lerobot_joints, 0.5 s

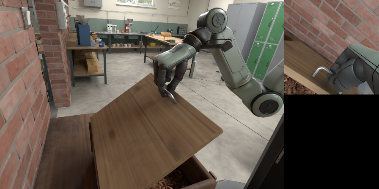R joints 27 19 124 18 -104 -17, 581 -168 349, 7 0 -100, 100 -1 7, 0, tips 20 52 146, 23 63 148, 8 53 76, -14 51 68. Torso joints 690. Camera 834 250 568, -34 -83 -43, -94 35 6
{"j1.pos": 27.2, "j2.pos": 18.8, "j3.pos": 123.8, "j4.pos": 17.7, "j5.pos": -103.9, "j6.pos": -16.5, "grip.pos": 0, "thumb_x.pos": 19.9, "thumb_y.pos": 52.0, "thumb_z.pos": 146.1, "index_x.pos": 23.3, "index_y.pos": 62.8, "index_z.pos": 148.1, "middle_x.pos": 8.0, "middle_y.pos": 53.5, "middle_z.pos": 76.0, "ring_x.pos": -13.7, "ring_y.pos": 50.7, "ring_z.pos": 67.8, "t1.pos": 689.8}

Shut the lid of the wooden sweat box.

{"j1.pos": 32.4, "j2.pos": 1.6, "j3.pos": 125.1, "j4.pos": 21.4, "j5.pos": -87.9, "j6.pos": -25.4, "grip.pos": 0, "thumb_x.pos": 23.6, "thumb_y.pos": 77.2, "thumb_z.pos": 134.0, "index_x.pos": 27.5, "index_y.pos": 37.4, "index_z.pos": 134.5, "middle_x.pos": 8.0, "middle_y.pos": 54.5, "middle_z.pos": 76.0, "ring_x.pos": -13.7, "ring_y.pos": 51.7, "ring_z.pos": 66.8, "t1.pos": 690.1}
